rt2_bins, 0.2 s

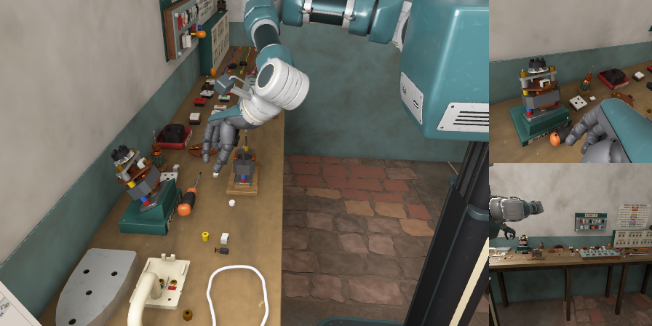R 478 46 995, 30 24 -93, 63 -78 0, 15, tips 15 26 125, 15 68 126, 7 43 74, -10 40 66, -21 40 59. Base. Camera 346 686 1375, 9 -86 -51, -99 -10 0

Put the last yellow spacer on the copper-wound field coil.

0 128 129 121 128 128 128 216 128 128 128 128 128 128 128 128 128 128 128 128 128 128 128 128 128 128
